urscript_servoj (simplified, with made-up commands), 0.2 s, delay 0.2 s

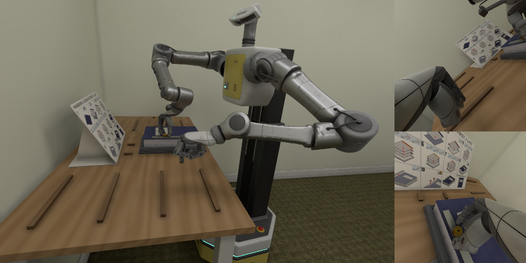R joints 95 14 -102 94 -101 94 -20, 478 19 846, 0 1 -100, 50 -86 -1, 33, tips 15 26 134, 26 75 135, 6 76 136, -11 43 71. L joints -21 62 -10 135 22 -32 32, 469 365 863, 35 -13 -93, -87 32 -38, 0, tips 22 -47 87, 19 -52 134, 6 -47 80, -11 -43 72. Torso joints 708. Base. Camera 619 976 1180, -29 -90 -31, -95 29 6
right: servoj([1.6644, 0.2393, -1.7881, 1.6340, -1.7708, 1.6394, -0.3511])
right: rq_move(174)
right: set_thumb([0.015, 0.026, 0.134])
right: set_index([0.026, 0.075, 0.135])
right: set_middle([0.006, 0.076, 0.136])
right: set_ring([-0.011, 0.043, 0.071])
left: servoj([-0.3683, 1.0852, -0.1822, 2.3505, 0.3871, -0.5563, 0.5638])
left: rq_move(255)
left: set_thumb([0.022, -0.047, 0.087])
left: set_index([0.019, -0.052, 0.134])
left: set_middle([0.006, -0.047, 0.080])
left: set_ring([-0.011, -0.043, 0.072])
set_torso([0.708])
set_base([0.000, 0.000, 0.0000])

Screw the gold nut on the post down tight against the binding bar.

right: servoj([1.7814, 0.3500, -1.9036, 1.9616, -2.1848, 1.3010, -0.8040])
right: set_thumb([0.014, 0.026, 0.134])
right: set_middle([0.006, 0.075, 0.136])
right: set_ring([-0.011, 0.044, 0.071])
left: servoj([-0.3679, 1.0884, -0.1798, 2.3534, 0.3890, -0.5591, 0.5663])
left: set_thumb([0.022, -0.048, 0.086])
left: set_middle([0.006, -0.046, 0.081])
left: set_ring([-0.011, -0.043, 0.071])
set_torso([0.706])
set_base([0.000, 0.000, -0.0002])
